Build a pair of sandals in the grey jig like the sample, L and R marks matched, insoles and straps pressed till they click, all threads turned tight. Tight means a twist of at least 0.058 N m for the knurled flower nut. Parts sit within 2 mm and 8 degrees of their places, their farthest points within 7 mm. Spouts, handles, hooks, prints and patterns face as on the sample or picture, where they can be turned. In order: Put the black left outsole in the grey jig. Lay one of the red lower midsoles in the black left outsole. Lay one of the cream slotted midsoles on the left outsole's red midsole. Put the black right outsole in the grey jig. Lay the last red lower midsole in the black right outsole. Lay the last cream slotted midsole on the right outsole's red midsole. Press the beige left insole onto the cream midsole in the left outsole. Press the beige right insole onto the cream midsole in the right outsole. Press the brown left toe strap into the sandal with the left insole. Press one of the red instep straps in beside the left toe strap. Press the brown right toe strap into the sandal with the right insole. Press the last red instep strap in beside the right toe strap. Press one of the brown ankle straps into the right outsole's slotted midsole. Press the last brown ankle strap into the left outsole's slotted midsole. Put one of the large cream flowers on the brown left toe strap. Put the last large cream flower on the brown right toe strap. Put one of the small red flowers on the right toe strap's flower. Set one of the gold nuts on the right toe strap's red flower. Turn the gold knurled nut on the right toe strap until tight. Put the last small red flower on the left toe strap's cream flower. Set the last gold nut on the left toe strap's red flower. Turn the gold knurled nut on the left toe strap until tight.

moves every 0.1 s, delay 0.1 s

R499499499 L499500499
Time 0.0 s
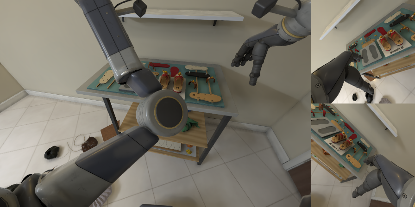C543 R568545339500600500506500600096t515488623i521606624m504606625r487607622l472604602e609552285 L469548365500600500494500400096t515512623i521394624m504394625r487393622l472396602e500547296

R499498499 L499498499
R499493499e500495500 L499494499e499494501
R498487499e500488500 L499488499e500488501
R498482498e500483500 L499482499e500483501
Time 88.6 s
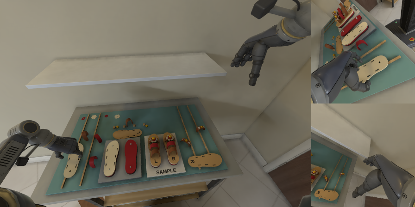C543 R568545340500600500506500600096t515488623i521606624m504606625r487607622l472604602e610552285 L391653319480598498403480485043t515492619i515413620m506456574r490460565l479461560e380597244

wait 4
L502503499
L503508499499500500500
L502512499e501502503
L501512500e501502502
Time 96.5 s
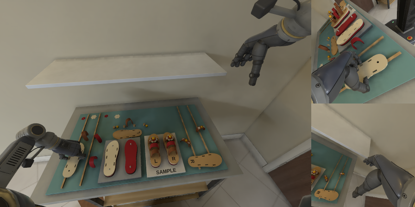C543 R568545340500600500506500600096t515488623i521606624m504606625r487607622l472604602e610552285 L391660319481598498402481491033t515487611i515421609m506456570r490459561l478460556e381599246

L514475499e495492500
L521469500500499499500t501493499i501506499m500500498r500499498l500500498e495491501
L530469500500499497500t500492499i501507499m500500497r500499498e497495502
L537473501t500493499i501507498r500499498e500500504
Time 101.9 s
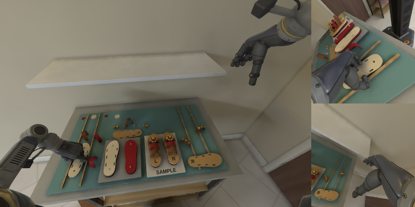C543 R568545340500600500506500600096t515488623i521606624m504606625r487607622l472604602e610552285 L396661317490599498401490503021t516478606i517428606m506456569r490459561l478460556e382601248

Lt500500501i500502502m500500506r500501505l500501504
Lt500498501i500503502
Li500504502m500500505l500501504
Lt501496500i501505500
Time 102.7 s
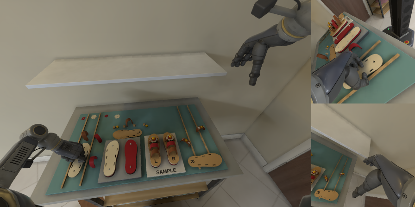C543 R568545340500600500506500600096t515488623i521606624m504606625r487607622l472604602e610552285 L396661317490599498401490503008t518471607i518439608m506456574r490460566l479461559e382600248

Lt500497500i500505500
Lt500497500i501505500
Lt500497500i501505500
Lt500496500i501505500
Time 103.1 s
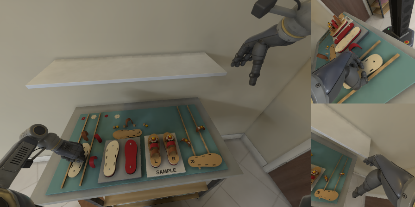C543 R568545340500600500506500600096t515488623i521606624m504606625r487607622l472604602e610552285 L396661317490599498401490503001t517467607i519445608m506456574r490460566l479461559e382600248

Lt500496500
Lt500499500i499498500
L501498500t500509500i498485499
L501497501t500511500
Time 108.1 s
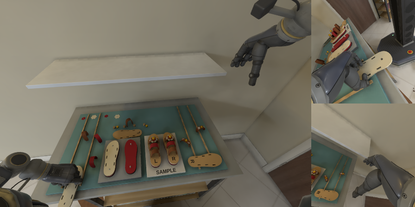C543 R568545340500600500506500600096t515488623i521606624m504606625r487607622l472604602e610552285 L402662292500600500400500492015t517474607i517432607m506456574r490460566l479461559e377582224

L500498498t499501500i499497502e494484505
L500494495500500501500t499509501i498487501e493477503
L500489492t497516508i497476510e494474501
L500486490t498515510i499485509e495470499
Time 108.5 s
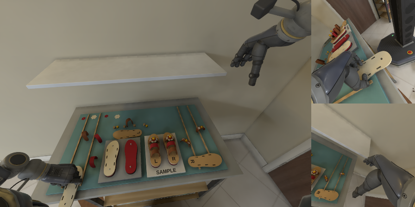C543 R568545340500600500506500600096t515488623i521606624m504606625r487607622l472604602e610552285 L402661291500600499400500492020t517477607i516427610m506456574r490460566l479461559e375576225

L501486488i500496506e496467499
L501490489501500500500t499503503e497471502
L500493492t499501502e499481500
Lt500501501i500501500e499490501
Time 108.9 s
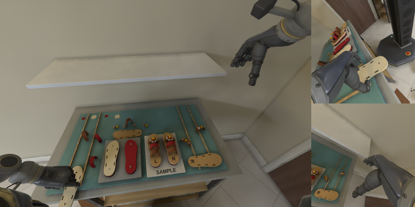C543 R568545340500600500506500600096t515488623i521606624m504606625r487607622l472604602e610552285 L402656287499600500400499492042t515492617i515413619m506456574r490460566l479461559e374563225

L501499498
Lt501500500
hold
hold
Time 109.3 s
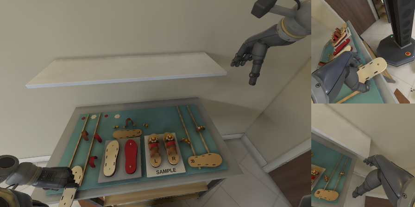C543 R568545340500600500506500600096t515488623i521606624m504606625r487607622l472604602e610552285 L402654286499600500400499492042t515492618i515414619m506456574r490460566l479461559e373560225

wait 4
L501503500
L501507500
L501511499
L502512499499499500500
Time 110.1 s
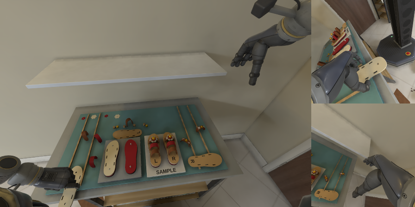C543 R568545340500600500506500600096t515488623i521606624m504606625r487607622l472604602e610552285 L402657286499600500400499492042t515492618i515414619m506456574r490460566l479461559e373561226

L502509499
L501505499t500498497i500504494
L500504499t500496493i500505493
L500505500t500496492i500504492
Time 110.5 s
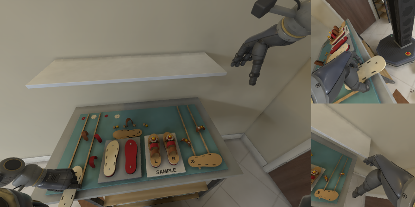C543 R568545340500600500506500600096t515488623i521606624m504606625r487607622l472604602e610552285 L402660286500600499400500491039t515490616i515417615m506456574r490460566l479461559e373564226

L500505500t501496493i501504494
L500504499t501495495i501504496
L500503499t500498499i500500499
Lt499497502i500504501
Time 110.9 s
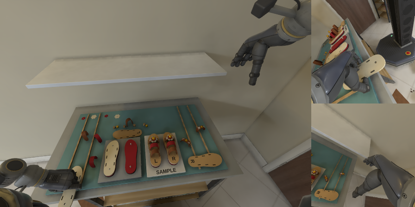C543 R568545340500600500506500600096t515488623i521606624m504606625r487607622l472604602e610552285 L402662286499600499400499491032t516485608i516420608m506456574r490460566l479461559e373566227

L501499499i500505500m500500498r500500498l500500498
Lt500496500i501506498m500500497r500500497
L500500499m500500497l501500497
Lm500500497r499499498l501499498
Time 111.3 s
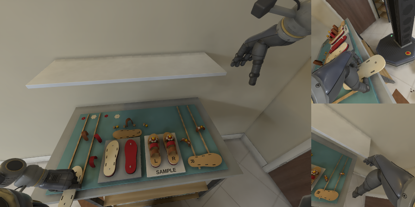C543 R568545340500600500506500600096t515488623i521606624m504606625r487607622l472604602e609552285 L402662286499600499400499491032t515486609i516421609m506456572r491460564l478461558e373566227

hold
Lt501494499i501506499m500500498r500499498l500499498
hold
Lt501492498i501507498m500500497r500500497l500500498
hold
L501498499t500491499i501509498m500500497r500499498l500499498
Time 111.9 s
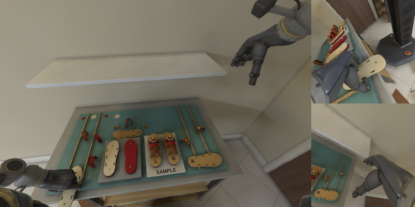C543 R568545340500600500506500600096t515488623i521606624m504606625r487607622l472604602e610552285 L402662286499600499400499491032t516486609i516421608m506456568r490459560l479460554e373566227

L501496499
L500494499t500490498i501510497m500499498r500499498
L500493499t500489497i501511497l500500499
L500494500
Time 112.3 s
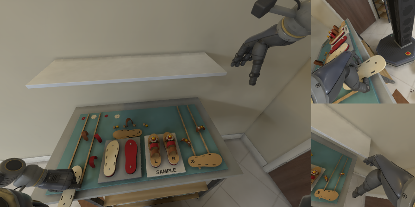C543 R568545340500600500506500600096t515488623i521606624m504606625r487607622l472604602e610552285 L402661286500600499400499491032t516486609i516421608m506456565r490458558l478459553e373565226

L500496500
Lt500489498m500500499r499499499l500499499e499495502
L501499499
hold
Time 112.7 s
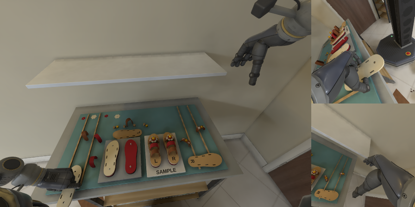C543 R568545340500600500506500600096t515488623i521606624m504606625r487607622l472604602e610552285 L402659286500600499400499491032t516486609i516422608m506455564r490457557l478459552e373564226

hold
L500499499
hold
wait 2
L501498499
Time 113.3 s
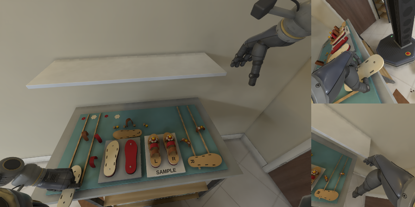C543 R568545340500600500506500600096t515488623i521606624m504606625r487607622l472604602e610552285 L402660286500600499400499491032t516486609i516422608m506455563r489457556l478458551e373564227

L501495499
L503488501
L508481503
L516476507
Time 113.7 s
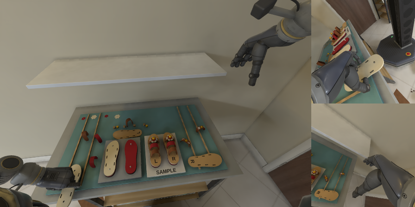C543 R568545340500600500506500600096t515488623i521606624m504606625r487607622l472604602e610552285 L403656287499600499400499491032t516486609i516422608m506455563r489457556l478458551e373562226

L524474512e498485507
L533478517e496487518
L541484521e494491526
L545490523501499499500e495497535
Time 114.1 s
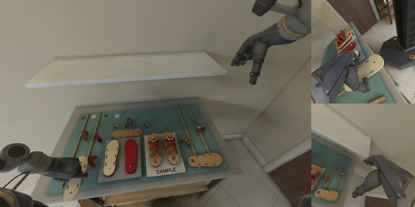C543 R568544340500600500506500600096t515488623i521606624m504606625r487607622l472604602e609552286 L415645293499600499400499491032t516486609i516422608m506455563r489457556l478458551e372556230

L547496524e496501542
L548499524500499500500
L549499524500499500500
L548500524e505502554
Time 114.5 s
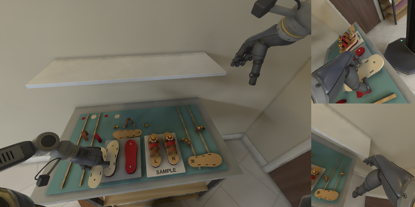C543 R568545340500600500506500600096t515488623i521606624m504606625r487607622l472604602e610552285 L435644304499600499401499490032t516486609i516422608m506455563r489457556l478458551e371555248

L548501525501499500500e510500557
L546503524e515502556
L543504522e519503552
L535506518501499499500e519504542
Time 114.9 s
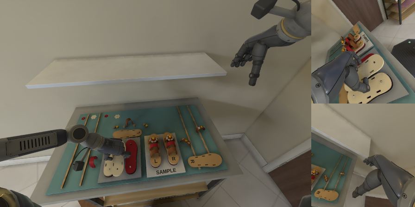C543 R568545339500600500506500600096t515488623i521606624m504606625r487607622l472604602e610552285 L456646314499600499401499489032t516486609i516422608m506455563r489457556l478458551e375556272

L526509512
L514508506
L506506502
hold
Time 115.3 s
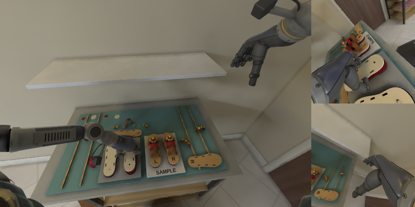C543 R568546339500600500506500600096t515488623i521606624m504606625r487607622l472604602e609552285 L465649319500600500401500488032t516486609i516422608m506455563r489457556l478458551e382558286

hold
hold
hold
L500500499
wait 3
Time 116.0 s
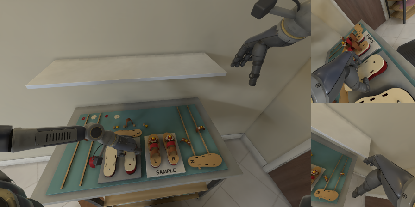C543 R568546339500600500506500600096t515488623i521606624m504606625r487607622l472604602e610552285 L466650320500600500401500488032t516486609i516422608m506455563r489457556l478458551e382559286

hold
L500500498503502502500
L501502497506504504500
L501503498505503503500
L501503499t500489497i501510498m500500499r500500499
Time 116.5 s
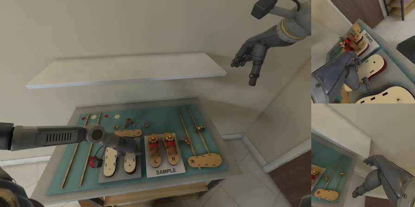C543 R568545339500600500506500600096t515488623i521606624m504606625r487607622l472604602e610552285 L466651319497600505400497492032t516486609i516422608m506455563r489457556l478458551e383557288

L500503499
L499503499
L500502499
L500502499
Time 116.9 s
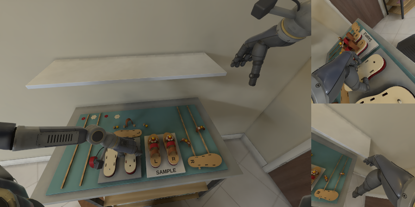C543 R568545339500600500506500600096t515488623i521606624m504606625r487607622l472604602e610552285 L466652319497600506400497492032t516485609i516421609m506455562r490457556l478458551e384557289

L500502499
L500502499
hold
hold
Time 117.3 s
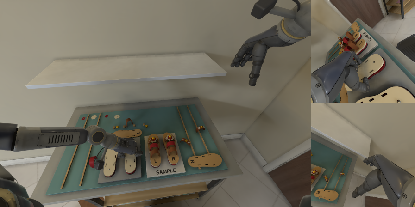C543 R568546339500600500506500600096t515488623i521606624m504606625r487607622l472604602e610552285 L466653319497600506400497492032t516485609i516421609m506455562r490457556l478458551e384558289

hold
hold
L499500499
L498500499
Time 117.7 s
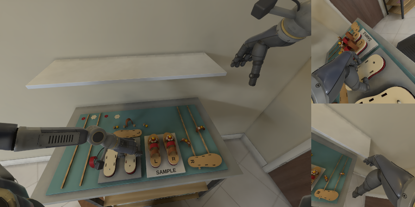C543 R568546339500600500506500600096t515488623i521606624m504606625r487607622l472604602e610552285 L466653319497600506400497492032t516485608i516421609m506455562r490457556l478458551e384558289

hold
L500500498
L501500499
L501499500
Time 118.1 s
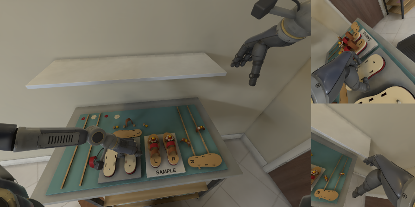C543 R568546339500600500506500600096t515488623i521606624m504606625r487607622l472604602e609552285 L465653319496600506400497492032t516485608i516421609m506455562r490457556l478458551e384558289

hold
L499499500
hold
L500500500
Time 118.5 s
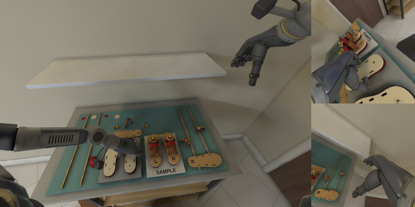C543 R568545339500600500506500600096t515488623i521606624m504606625r487607622l472604602e610552285 L466653319497600506400497492032t516485608i516421609m506455562r490457556l478458551e384558289

hold
hold
L500499499
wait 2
L499500498
L499500497500499500500e501498501
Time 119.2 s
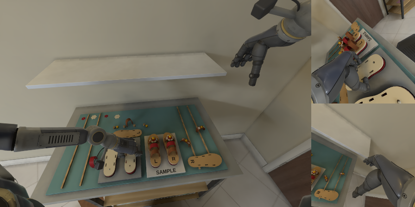C543 R568546339500600500506500600096t515488623i521606624m504606625r487607622l472604602e610552285 L466653319497600506400497492032t516485608i516421609m506455562r490457556l478458551e384558289

L500500497e502495503
L501499498
L501499500
L501499501
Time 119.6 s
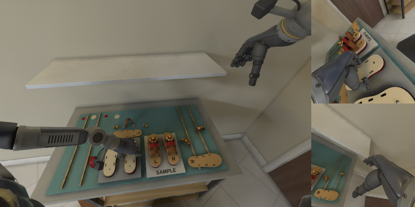C543 R568545339500600500506500600096t515488623i521606624m504606625r487607622l472604602e609552285 L466653319496600506400497491032t516485608i516421609m506455562r490457556l478458551e384556289

L499500501
L498500500
hold
L500500500500501500500
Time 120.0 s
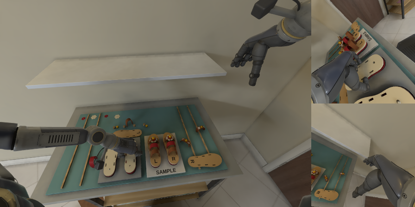C543 R568545339500600500506500600096t515488623i521606624m504606625r487607622l472604602e609552285 L465653319497600506400497491032t516485608i516421609m506455562r490457556l478458551e384557289

hold
L500499499
Lt498490498i502511497
hold
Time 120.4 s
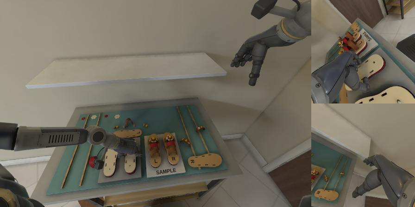C543 R568545339500600500506500600096t515488623i521606624m504606625r487607622l472604602e610552285 L466653319497600506400497492032t516485608i516421609m506455562r490457556l478458551e384558289

hold
L500496499
L500493499
L500492499
L501493499t502491497i501508497
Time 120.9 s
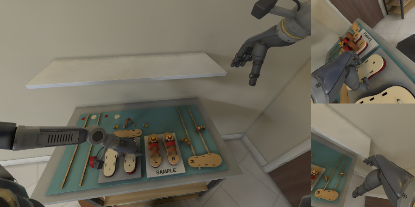C543 R568545339500600500506500600096t515488623i521606624m504606625r487607622l472604602e610552285 L466652319496600506400497492026t515481608i517426608m506455562r490457556l478458551e384556289

L501495499t503494497i501506498
L500498499t501504500i499495502m500501509r500502507l501502506
hold
hold
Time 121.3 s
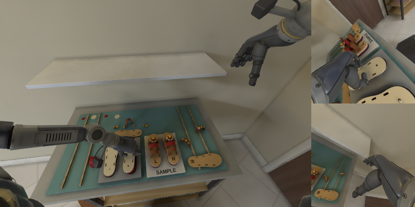C543 R568545339500600500506500600096t515488623i521606624m504606625r487607622l472604602e610552285 L466650319497600506400497492013t517473605i518434606m507456565r490458557l478459552e384555288

L501497498502498501500m500500505r500500502
L502494498504496501500r500500502l500500502
L503494497505496501500
L503494497505497501500r500500502e510479508
